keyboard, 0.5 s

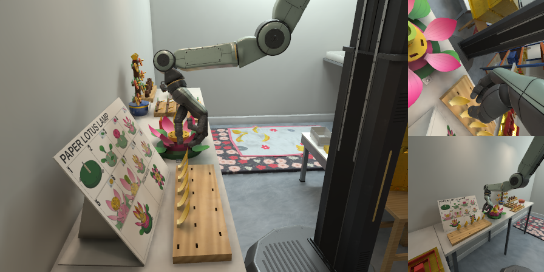R -59 393 906, -21 83 -51, 96 28 7, 18, tips 20 38 149, 30 75 150, 8 75 150, -14 48 80. Base. Camera 517, 0 38 92, 100 0 0

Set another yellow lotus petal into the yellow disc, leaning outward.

> f5
